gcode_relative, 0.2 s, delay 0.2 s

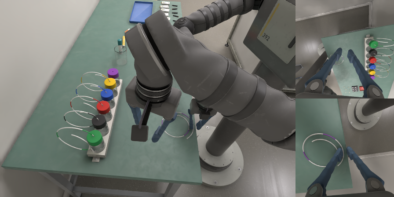R 399 108 814, 0 0 -100, -95 31 0, 14. L 657 242 1092, 0 0 -100, 79 -61 0, 20. Camera 727 450 1490, -18 -61 -77, -97 24 3

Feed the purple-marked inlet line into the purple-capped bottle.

T1 G91 G1 X-0.5 Y0.5 Z-0.1 A0.0 B0.0 C0.0 S13.1
